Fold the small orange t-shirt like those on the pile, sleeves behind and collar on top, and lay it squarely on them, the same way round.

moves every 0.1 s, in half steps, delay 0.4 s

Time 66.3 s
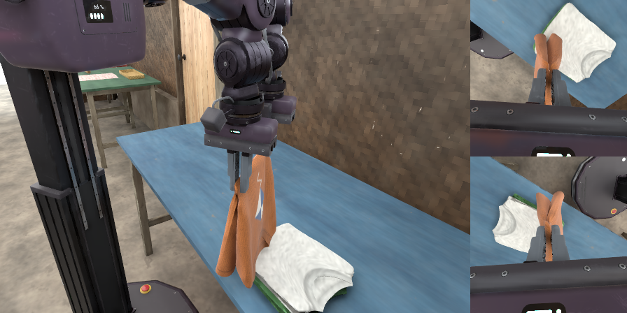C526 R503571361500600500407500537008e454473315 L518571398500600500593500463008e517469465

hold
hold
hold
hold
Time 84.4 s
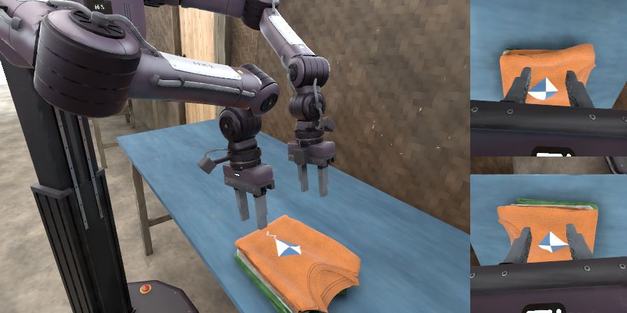C526 R512601375515597481441524577055e460512332 L552601405515597481559476423056e516496479

R503458485505500504512e509452491 L510456490506500503511
R502458487505500504500e507454492 L508456493
R500456488504500503511e506456494 L505456493504500503511
R499464494e505462497 L503464496
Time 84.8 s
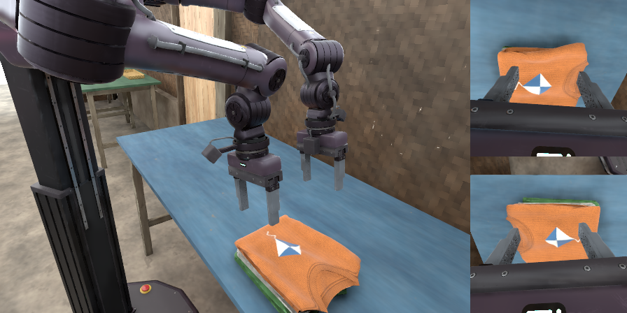C526 R514593372512598485440519578087e461503328 L555592403512598485559481422088e517492474

R498474496501500502500e505474502 L500474500503500501500
R499486498 L498484501
hold
hold
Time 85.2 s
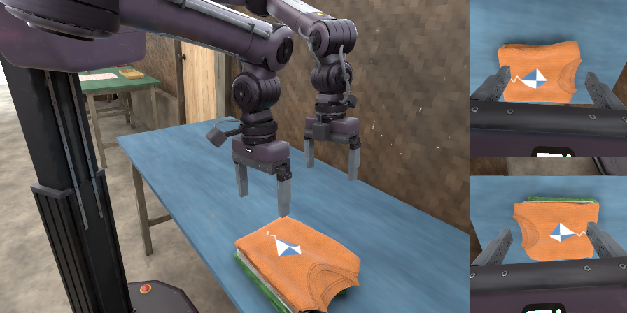C526 R515583368509599488440515579110e462492325 L558583401509599488560485421110e518487470

hold
hold
hold
L496500502
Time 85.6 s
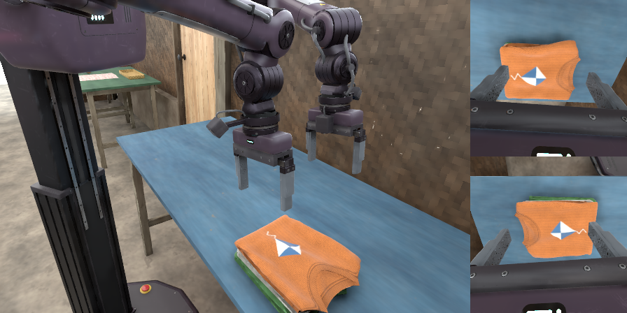C526 R515580368508599489440514579110e462489324 L558579400509599489560486421110e518485469

R496498502
hold
hold
hold
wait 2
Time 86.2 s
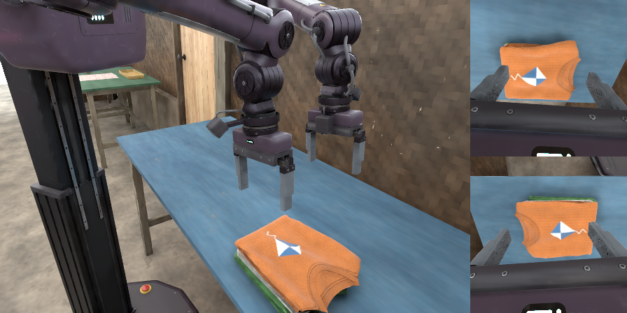C526 R515580368508599489440514579110e462489324 L558580401509599489560486421110e518485470

hold
hold
hold
hold
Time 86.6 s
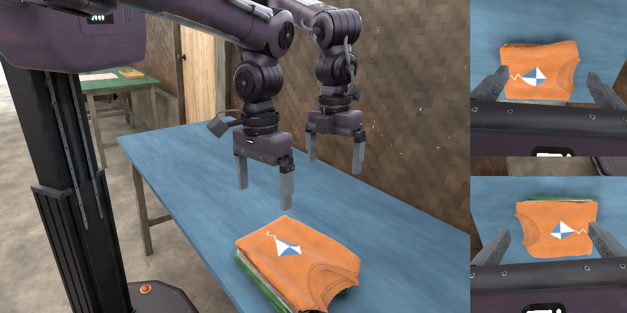C526 R515580368508599489440514579110e462489325 L558580401509599489560486421110e518485470

hold
hold
hold
hold
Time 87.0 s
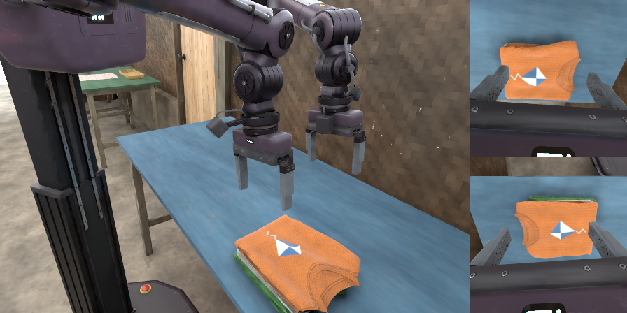C526 R515580368508599489440514579110e462489325 L558580401509599489560486421110e518485470

done
